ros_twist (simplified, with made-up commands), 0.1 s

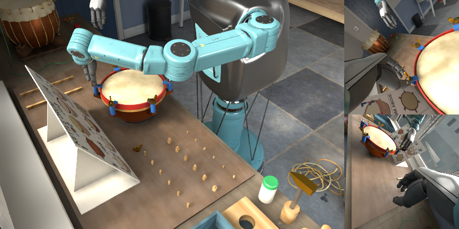R 501 -330 212, 0 0 -100, 62 78 0, 26, tips 15 26 125, 24 67 126, 6 67 125. L 628 15 175, 0 -1 -100, 3 100 -1, 20, tips 18 -30 126, 20 -65 126, 4 -64 126. Base. Camera 728 934 790, -30 -68 -67, -91 41 -1

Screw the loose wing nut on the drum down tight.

right_twist: {linear: {x: 0.000, y: 0.000, z: 0.000}, angular: {x: 0.00, y: 0.00, z: 0.00}}
right_gripper: {position: 0.027}
right_thumb: {thumb_x: 0.000, thumb_y: 0.000, thumb_z: 0.000}
right_index: {index_x: 0.000, index_y: 0.000, index_z: 0.000}
right_middle: {middle_x: 0.000, middle_y: 0.000, middle_z: 0.000}
left_twist: {linear: {x: 0.000, y: 0.000, z: 0.000}, angular: {x: 0.00, y: 0.00, z: 0.00}}
left_gripper: {position: 0.005}
left_thumb: {thumb_x: 0.000, thumb_y: 0.000, thumb_z: 0.000}
left_index: {index_x: 0.000, index_y: 0.000, index_z: 0.000}
left_middle: {middle_x: 0.000, middle_y: 0.000, middle_z: 0.000}
cmd_vel: {linear: {x: 0.000, y: 0.000}, angular: {z: 0.00}}
